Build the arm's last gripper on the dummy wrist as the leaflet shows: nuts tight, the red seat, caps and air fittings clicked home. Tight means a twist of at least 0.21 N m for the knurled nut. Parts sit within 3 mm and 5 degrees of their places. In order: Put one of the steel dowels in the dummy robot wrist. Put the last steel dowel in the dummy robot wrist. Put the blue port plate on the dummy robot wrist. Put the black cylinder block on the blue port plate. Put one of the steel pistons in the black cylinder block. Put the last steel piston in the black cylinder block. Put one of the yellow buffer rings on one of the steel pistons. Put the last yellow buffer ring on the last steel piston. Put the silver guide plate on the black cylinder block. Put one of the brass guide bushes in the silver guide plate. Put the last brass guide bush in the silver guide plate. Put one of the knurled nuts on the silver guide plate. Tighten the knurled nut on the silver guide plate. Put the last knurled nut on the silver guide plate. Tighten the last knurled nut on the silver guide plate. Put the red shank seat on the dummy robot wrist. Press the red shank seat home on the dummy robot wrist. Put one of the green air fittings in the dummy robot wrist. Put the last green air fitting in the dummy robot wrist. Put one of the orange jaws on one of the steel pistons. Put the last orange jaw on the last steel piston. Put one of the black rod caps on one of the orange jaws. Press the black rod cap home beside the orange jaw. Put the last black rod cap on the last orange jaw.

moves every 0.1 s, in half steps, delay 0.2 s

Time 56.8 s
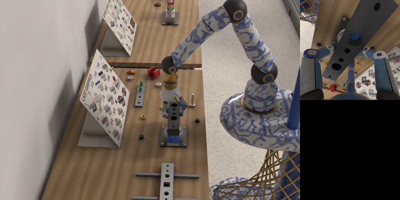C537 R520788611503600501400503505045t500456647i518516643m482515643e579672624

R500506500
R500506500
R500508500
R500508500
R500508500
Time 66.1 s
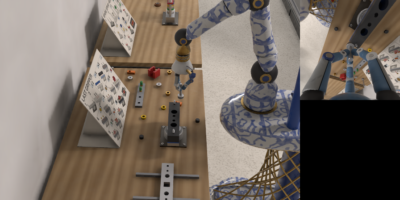C537 R531770634500600501400500506005t500491646i510506646m490506646e601664631

R478536464
R489540485
R497530495
R502516500
hold
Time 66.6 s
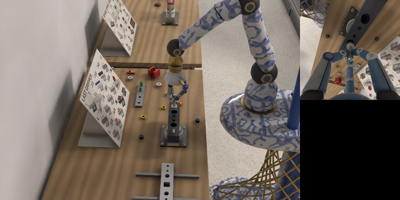C537 R524776622501600501400501506005t500491646i510506646m490505646e591666629

hold
R500498500
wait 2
R500502500
R500506502
R500508502
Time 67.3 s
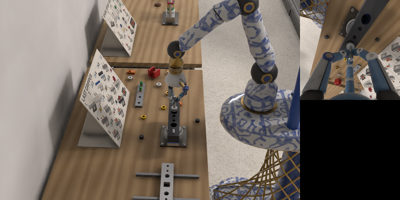C537 R524777622500600500400500506005t500491646i510506646m490505646e590667629

R500510500
R500510500
R500510500
R500510500
R500510500
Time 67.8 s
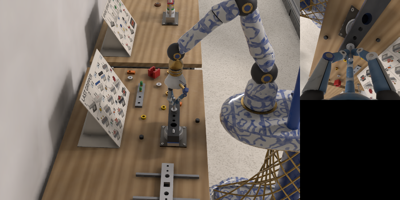C537 R524780622500600500400500506005t500491646i510506646m490505646e589667629

R500510500
R500510500
R500510500
R500510500
R500510500t500517490i477486483m523488483
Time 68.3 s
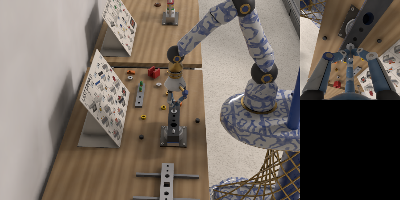C537 R524783622500600500400500506005t500491646i510506646m490505646e587668629

R500510500
R502510500
R500510500
R500508502
R500508502
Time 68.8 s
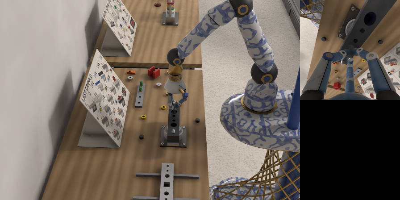C537 R524786622500600500400500506005t500491646i510506646m490506646e585669629

R500510500
R500510500
R500508500
hold
hold
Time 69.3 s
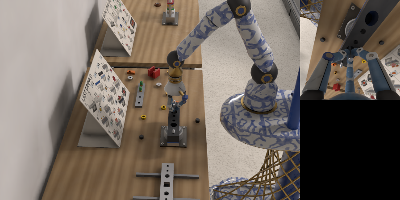C537 R524788622500600500400500506005t500491646i510506646m491506646e583670629

R500500500
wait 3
R500498500
hold
hold
R500500500
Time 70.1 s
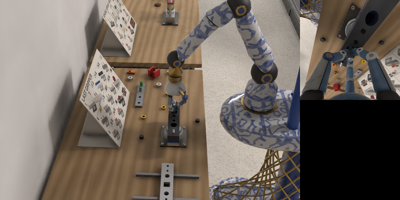C537 R524788622500600500400500506005t500491646i511506646m491506646e583670629

Rt501516491i478488484m521488485
Rt500508496i489494493m511494493
R500502500t500499500i500500501m501500500
R500504500i501500500m499500500
Rt500499500i501501500m499501500
Rt500498499i501501499m499501499
Rt500497499i502502499m498502499
Rt500492500i505503500m495503500
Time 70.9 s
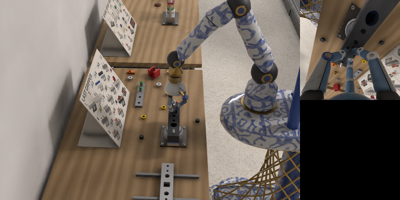C537 R524789622500600500400500506010t500489646i512507647m488507646e583670629

Rt500494501
Ri502501501
hold
hold
R500498500
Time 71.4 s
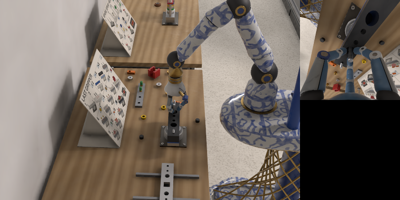C537 R524789622500600500400500506022t500481647i516510647m483510646e583670629

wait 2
R500498500
R500484500
R500466500
R502450500
R500442500
R500448500
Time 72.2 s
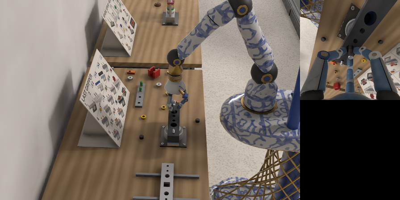C537 R524785622500600500400500506022t500481647i516509647m483510646e585669629

R500462500
R500478500
hold
hold
hold
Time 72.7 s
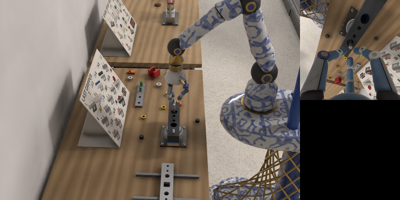C537 R524774622500600500400500506022t500481647i516509647m483510646e592666629

B502497500
B508488500
B516477500
B523466500
B529457499
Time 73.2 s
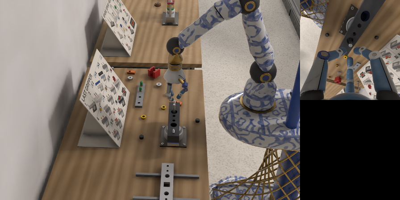C537 R522774625500600501400500506022t500481647i516509647m483510646e591666631

B532452499
B533452500
B531454500
B527460500
B520470500
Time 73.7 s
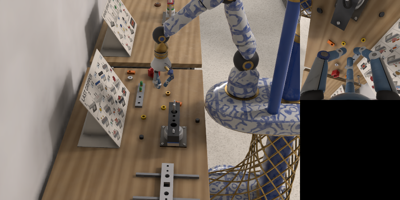C537 R508774651500600500400500507022t500481647i516509647m483510646e577666654

B512482500
hold
hold
hold
hold
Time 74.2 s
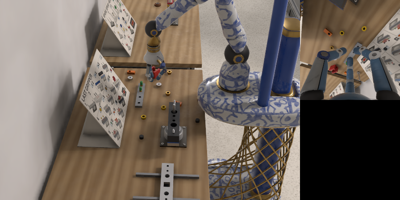C537 R501774662500600500400500507022t500481647i516509647m483510646e569666668

R490494514t500498500i502501500m499500501
R479490528t500493500i506503500m495503501
R463498546m495503500
R451510562
R440520575
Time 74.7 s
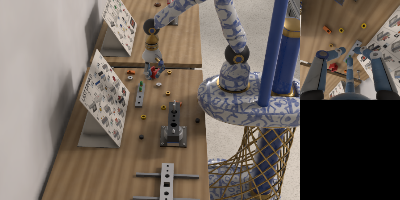C537 R498773666500600500400500506029t500477647i519511647m481511647e568666669

R434524582
R433524586
R433524586
R433526586
R431526586
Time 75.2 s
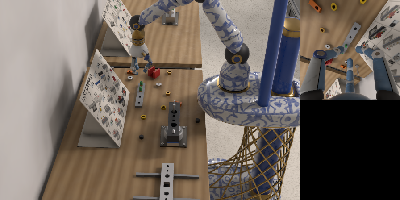C537 R482778686501600500400501507035t500474647i522512647m478513646e553674675

R431526586
R433526586
R433526586
R431526586
R434528582
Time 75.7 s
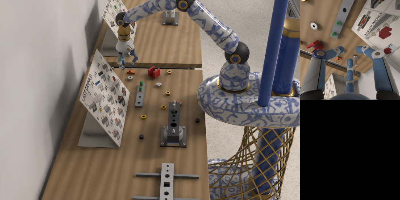C537 R464785709501600499400501507035t500474647i522512647m478513646e537689687

R437532577
R449536563503500505500
R461540546504500507500
R477536525
R489530510
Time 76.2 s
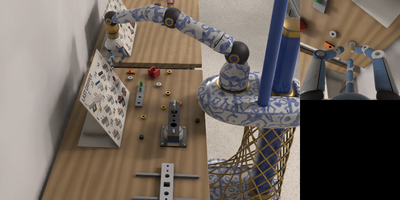C537 R448794729500600500400500507035t500474647i522512647m478513646e524715698

R496518501
hold
hold
R500500500
hold
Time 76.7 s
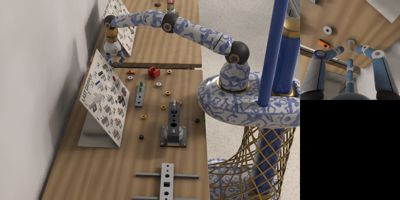C537 R446799731498600501400498507035t500474647i522512647m478513646e522722700

hold
hold
R497512497t500505500i495497500m504498500
R495524497500500502500
R494532499t500505500i495497500m504498500
R498530500t500505500i495497500m504497500
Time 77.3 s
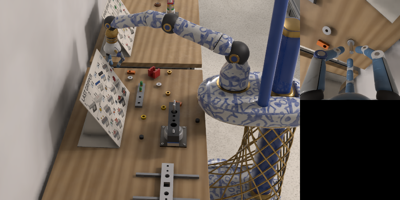C537 R446801731498600501400498507030t500477647i520511647m480512646e521723700

R500524500t500505500i495497500m504497500
R500514500t500505500i495497500m504497500
R500506500501500502500t500505500i494497499m504498500
Rt500505500i494497499m504498500
R500498500500500500500t500505500i495497500m504498500
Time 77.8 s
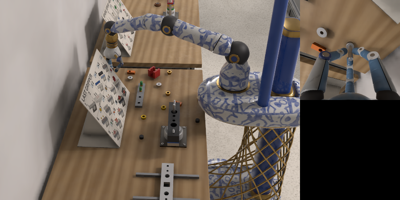C537 R445807731497600501400497507015t500485647i513507647m485508647e521726700

Rt500505500i499500500m505498500
R500500500t500504498i494497497m506497497
Rt500510494i485491490m514492491
Rt500516490i478487484m521487485
Rt500513493i482490488m516490489
